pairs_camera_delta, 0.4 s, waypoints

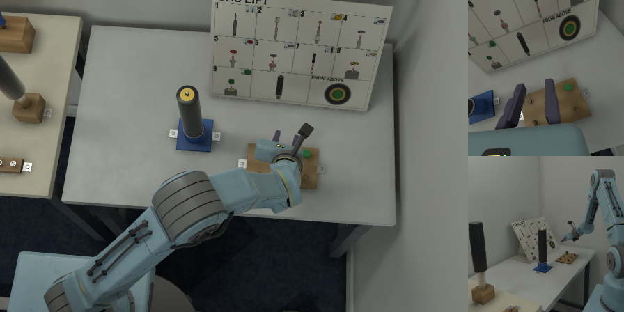R 140 -38 1367, 22 -57 79, 96 25 -8, 33. Camera 1415, 0 -33 -95

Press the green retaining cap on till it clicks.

position x=+56 y=+34 z=+68 rotation rx=+0.0 ry=+1.7 rz=+4.9
